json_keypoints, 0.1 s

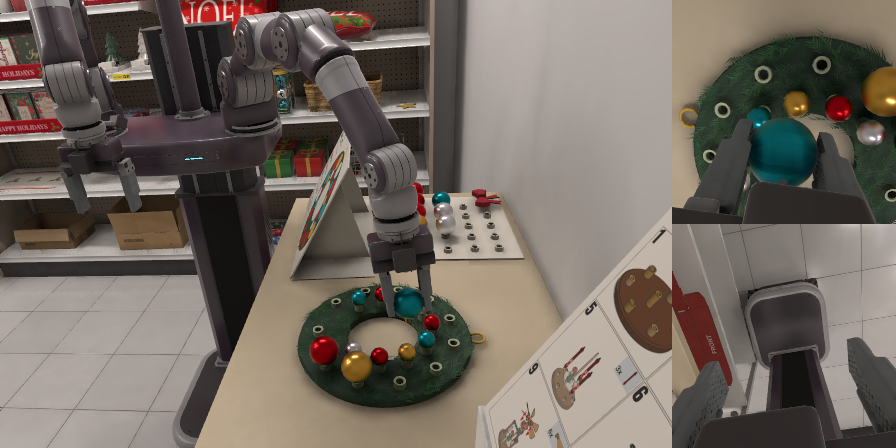R 349 -28 262, 0 0 -100, 0 -100 0, 94. L 497 522 133, 12 10 -99, 13 -99 -9, 48. Base. Camera 1136 501 616, -88 -12 -46, -9 99 -8
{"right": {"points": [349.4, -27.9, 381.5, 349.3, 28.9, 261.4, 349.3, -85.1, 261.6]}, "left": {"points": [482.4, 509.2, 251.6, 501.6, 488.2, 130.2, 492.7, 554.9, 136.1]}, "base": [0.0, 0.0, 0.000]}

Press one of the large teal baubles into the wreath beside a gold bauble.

{"right": {"points": [349.6, -28.1, 381.4, 349.4, 28.8, 261.4, 349.4, -85.2, 261.5]}, "left": {"points": [526.9, 497.5, 242.2, 545.1, 479.9, 121.4, 542.9, 537.6, 126.6]}}
